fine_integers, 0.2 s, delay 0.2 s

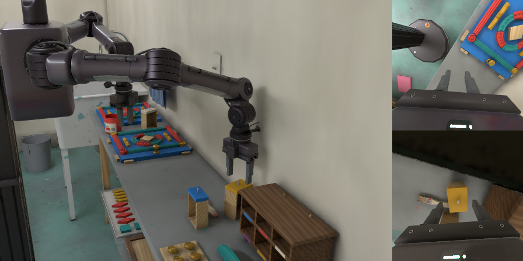R 608 -299 142, 0 0 -100, 36 -93 0, 70. L 341 184 202, 0 -1 -100, 87 49 0, 34. Base. Camera 66 -1332 719, 33 88 -34, 93 -35 0
60809,-29917,14249,30882,5691,12,7034,34127,18411,20175,15806,27066,-84,3427,0,0,0

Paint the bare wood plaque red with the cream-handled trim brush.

60805,-29878,15249,30888,5705,-37,7034,34163,18407,20179,15804,27067,-80,3427,-2,-16,2
